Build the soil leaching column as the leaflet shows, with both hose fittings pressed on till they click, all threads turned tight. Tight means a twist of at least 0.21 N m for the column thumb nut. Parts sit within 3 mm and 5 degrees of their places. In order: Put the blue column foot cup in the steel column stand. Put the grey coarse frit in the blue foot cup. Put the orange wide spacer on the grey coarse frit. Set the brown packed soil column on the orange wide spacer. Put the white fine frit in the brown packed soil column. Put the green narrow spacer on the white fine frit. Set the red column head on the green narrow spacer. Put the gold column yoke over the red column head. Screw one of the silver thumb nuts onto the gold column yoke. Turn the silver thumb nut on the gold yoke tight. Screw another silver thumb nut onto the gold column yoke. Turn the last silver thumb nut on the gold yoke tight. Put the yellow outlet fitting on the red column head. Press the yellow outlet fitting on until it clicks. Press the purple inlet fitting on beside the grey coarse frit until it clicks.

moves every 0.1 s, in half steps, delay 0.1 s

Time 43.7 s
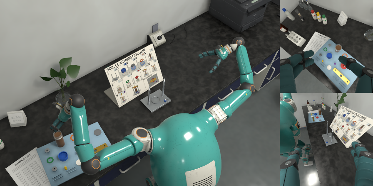C549 R607830608421555473467498594126t500425646i512574647m488574647e670846569 L395817476446584505532515594061t500539638i512461639m488461639e445812416

hold
hold
hold
hold
hold
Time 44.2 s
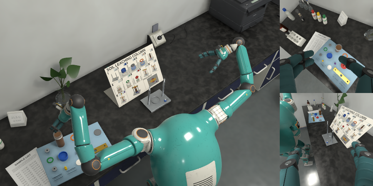C549 R607830608421555473467498594126t500425646i512574647m488574647e670846569 L395817476446584505532515594061t500539638i512461639m488461639e445812416

L498522500
L496546501
L494568499
L494586499e522516473
L492598499498500502500e520518473
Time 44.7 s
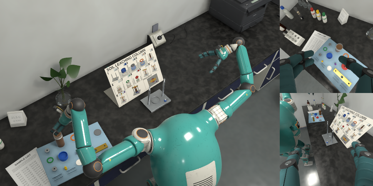C549 R607830608421555473467498594126t500425646i512574647m488574647e670846569 L394826477446584505532515594061t500539638i512461639m488461639e448813412

L492604501e521516475
L492604499e519512479
L492608499500502500500e514514484
L492606499500502498500e505512491
L492606499499502492500e496508501
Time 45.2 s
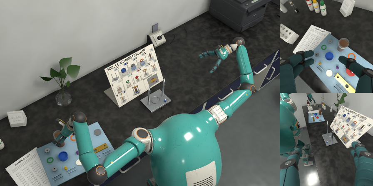C549 R607830608421555473467498594126t500425646i512574647m488574647e670846569 L392857477446584504532516594061t500539638i512461639m488461639e453817406

L490598499499500482500e484504512
L488592500498500472500e473502522
L488578500497500466500e466504529
L490564499497500464500
L490552499497500464500
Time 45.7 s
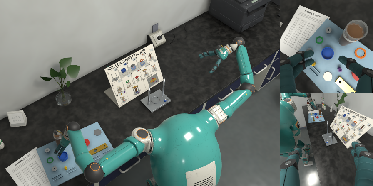C549 R607830608421555473467498594126t500425646i512574647m488574647e670846569 L389882477466594503535510593061t500539638i512461639m488461639e446818412

L492548499497500464500
L492542499497500466500
L492536499498500472500
L494526501497500480500
L496516501498500486500
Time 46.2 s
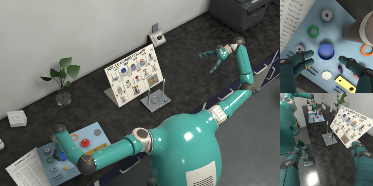C549 R607830608421555473467498594126t500425646i512574647m488574647e670846569 L388893477493600501536502593061t500539638i512461639m488461639e438818421

hold
L500502500500500498500
hold
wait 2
L500518498502500498500
L498536498
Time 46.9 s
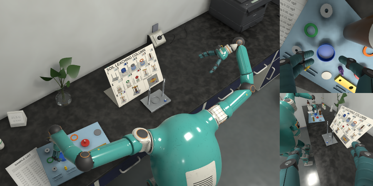C549 R607830608421555473467498594126t500425646i512574647m488574647e670846569 L387895477500600500537500593061t500539638i512461639m488461639e436819424

L498538498502500498500
L500530500e495508505
L500516500
L500504500
hold
